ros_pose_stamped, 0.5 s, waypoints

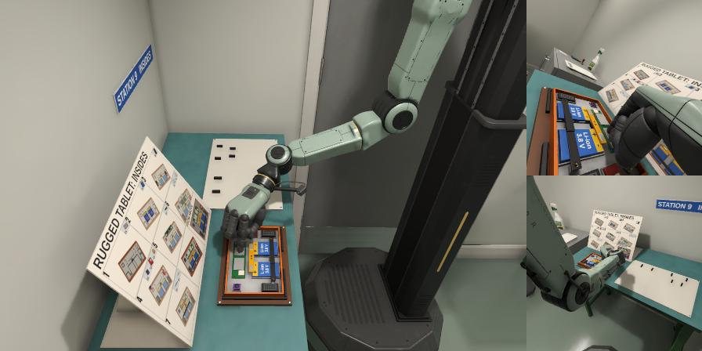R 549 254 25, 22 42 -88, 58 67 46, 0, tips 28 53 97, 23 59 149, 8 52 90, -14 48 80. Camera 526 906 761, -4 -79 -61, -100 3 3
pose: {position: {x: 0.5487, y: 0.2542, z: 0.0254}, orientation: {x: 0.324, y: 0.914, z: 0.241, w: 0.036}}
gripper: {position: 0.0000}
thumb: {thumb_x: 0.0276, thumb_y: 0.0527, thumb_z: 0.0965}
index: {index_x: 0.0229, index_y: 0.0587, index_z: 0.1493}
middle: {middle_x: 0.0077, middle_y: 0.0525, middle_z: 0.0898}
ring: {ring_x: -0.0135, ring_y: 0.0481, ring_z: 0.0802}

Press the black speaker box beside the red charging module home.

pose: {position: {x: 0.5511, y: 0.2124, z: 0.0372}, orientation: {x: 0.326, y: 0.915, z: 0.236, w: 0.034}}
thumb: {thumb_x: 0.0280, thumb_y: 0.0534, thumb_z: 0.0969}
index: {index_x: 0.0236, index_y: 0.0569, index_z: 0.1491}
middle: {middle_x: 0.0075, middle_y: 0.0519, middle_z: 0.0895}
ring: {ring_x: -0.0135, ring_y: 0.0481, ring_z: 0.0801}
